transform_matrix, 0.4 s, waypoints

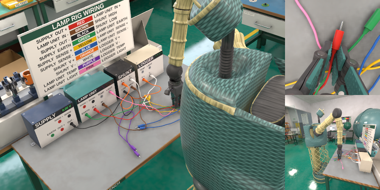R 470 -369 803, -3 -5 -100, -88 47 1, 13. Base. Camera -321 911 2064, 50 -61 -62, -81 -58 -8
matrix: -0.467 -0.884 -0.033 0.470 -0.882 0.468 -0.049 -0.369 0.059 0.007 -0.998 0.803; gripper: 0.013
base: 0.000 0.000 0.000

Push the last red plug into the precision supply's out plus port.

matrix: -0.471 -0.882 -0.028 0.472 -0.880 0.472 -0.050 -0.370 0.057 0.001 -0.998 0.801; gripper: 0.000
